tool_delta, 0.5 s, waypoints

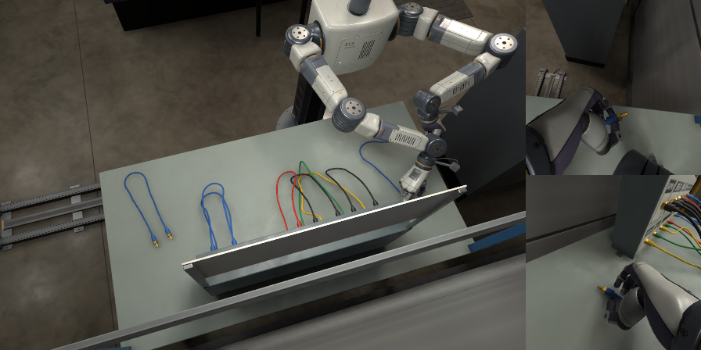R 607 1319 465, 27 89 -36, -80 0 -60, 15, tips 17 26 106, 17 68 108, 6 43 74, -10 40 66, -22 39 60. L 686 1256 637, 2 63 -78, -70 -55 -46, 4, tips 18 -33 107, 18 -57 109, 7 -45 62, -10 -43 55, -22 -42 50. Base. Camera 1350, 2 92 39, 100 -2 0

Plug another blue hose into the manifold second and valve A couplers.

R495516534495500510501t500499500i500500500m500500500r500500499l501500499 L500500500500500500496t500493496i503514491m500500500r500501501l500500500 B500500500
